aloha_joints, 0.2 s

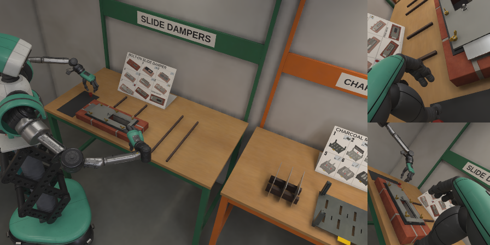R joints 48 54 -42 58 -39 95 85, 475 -301 238, -1 65 -76, 0 76 65, 96, tips 15 -8 124, 21 102 125, 4 103 125, -13 103 121, -27 98 105. L joints 6 71 -18 86 110 -49 -59, 446 414 97, 4 -10 -99, -74 67 -9, 39, tips 15 -21 124, 24 -75 125, 6 -75 125, -10 -40 66, -21 -39 59. Torso joints 348. Base. Camera 120 -1430 1397, 39 64 -66, 88 -46 8
[0.108, 1.248, -0.320, 1.495, 1.925, -0.853, -1.024, 0.41, 0.015, -0.021, 0.124, 0.024, -0.075, 0.125, 0.006, -0.075, 0.125, -0.010, -0.040, 0.066, -0.021, -0.039, 0.059, 0.841, 0.945, -0.728, 1.008, -0.676, 1.664, 1.480, 1.00, 0.015, -0.008, 0.124, 0.021, 0.102, 0.125, 0.004, 0.103, 0.125, -0.013, 0.103, 0.121, -0.027, 0.098, 0.105, 0.348, 0.000, 0.000, 0.000]

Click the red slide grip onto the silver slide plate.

[0.087, 1.286, -0.344, 1.495, 1.849, -0.755, -0.868, 0.49, 0.015, -0.016, 0.125, 0.023, -0.078, 0.125, 0.006, -0.078, 0.126, -0.010, -0.040, 0.066, -0.021, -0.039, 0.059, 0.841, 0.945, -0.728, 1.007, -0.676, 1.664, 1.479, 1.00, 0.015, -0.008, 0.124, 0.021, 0.102, 0.125, 0.004, 0.104, 0.125, -0.012, 0.104, 0.122, -0.028, 0.102, 0.103, 0.348, 0.000, 0.000, 0.000]
